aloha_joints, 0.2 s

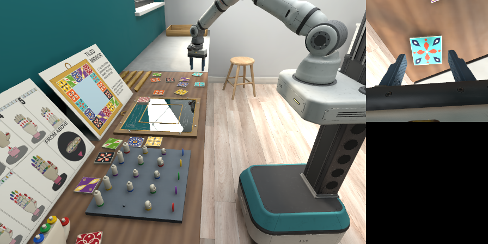R joints 48 60 71 0 49 -110, 507 -498 46, 0 0 -100, 88 -47 0, 66. Torso joints 505. Base. Camera 608 867 502, 0 -85 -53, -100 2 -3
[0.839, 1.045, 1.239, 0.000, 0.862, -1.918, 0.60, 0.505, 0.000, 0.000, 0.000]

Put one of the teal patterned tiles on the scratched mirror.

[0.841, 1.073, 1.231, 0.000, 0.842, -1.911, 0.60, 0.505, 0.000, 0.000, 0.000]
